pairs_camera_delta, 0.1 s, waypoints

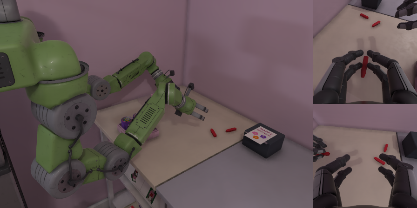R 173 31 1078, 54 27 80, 72 33 -61, 69, tips 18 -43 146, 18 43 147, -18 43 146, -18 -43 147. L 103 -20 1240, 60 80 1, -53 41 -75, 7, tips 18 12 147, 18 -11 147, -18 -13 147, -18 13 147. Base. Camera 654, 1 -88 -47

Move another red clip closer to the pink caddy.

R: position x=+56 y=-3 z=+6 rotation rx=+1.9 ry=+7.8 rz=+1.2 thumb thumb_x=+0 thumb_y=+0 thumb_z=+0 index index_x=+0 index_y=+0 index_z=+0 middle middle_x=+0 middle_y=+0 middle_z=+0 ring ring_x=+0 ring_y=+0 ring_z=+0 | L: position x=-7 y=+17 z=-31 rotation rx=-0.7 ry=+10.0 rz=+5.5 grip=+1 thumb thumb_x=+0 thumb_y=+0 thumb_z=+0 index index_x=+0 index_y=+0 index_z=+0 middle middle_x=+0 middle_y=+7 middle_z=-2 ring ring_x=+0 ring_y=-7 ring_z=-3 | base forward=+0 left=+0 turn_left=+0.0
